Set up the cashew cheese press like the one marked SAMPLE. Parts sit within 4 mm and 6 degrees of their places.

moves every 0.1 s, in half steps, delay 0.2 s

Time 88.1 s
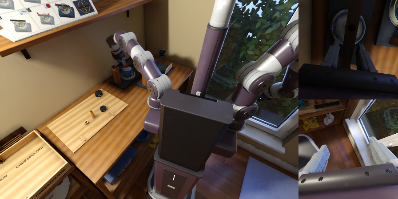C545 R638651409486574566572462558094e614549364 L439670523516596523581500442040e467591456

L496432473501490499500
L500434456503476497500
L501452435506458497500
L502472418507442496500
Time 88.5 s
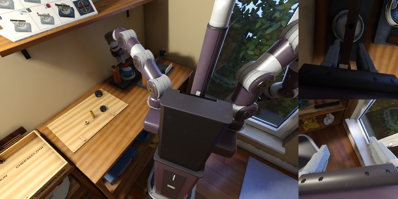C545 R638651409486574566572462558094e614549364 L438661521516596524583500445040e468585453

L501486408510436496500
L498490408511436497500
L494494409513436499500
L489498413514436500500
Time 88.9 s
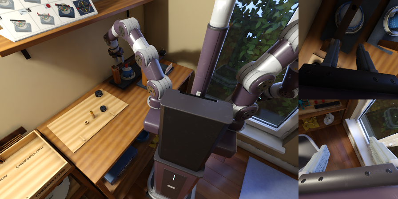C545 R639651409486574566572462558094e614549364 L438654505507594535598500480040e473567438

L484502413516434502500
L479504415515436505500
L475508413511436506500
L472512410508434506500
